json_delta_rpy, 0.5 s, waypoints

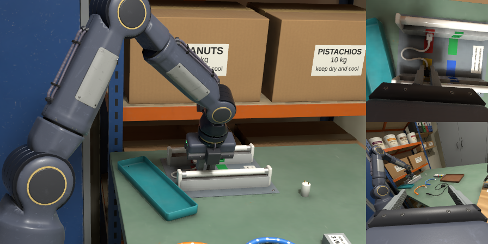R 438 -111 212, 7 100 -7, 96 -8 -25, 110. L 195 633 26, -22 26 -94, 77 64 0, 14. Camera 672 -436 614, -42 83 -36, 88 47 5

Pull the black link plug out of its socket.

{"right": {"position": {"x": -0.4, "y": 0.9, "z": 0.2}, "rotation": {"roll": 0.0, "pitch": -0.1, "yaw": 0.0}}, "left": {"position": {"x": -10.6, "y": 10.6, "z": -5.3}, "rotation": {"roll": 0.4, "pitch": 0.0, "yaw": 0.1}, "grip": 0.29}}
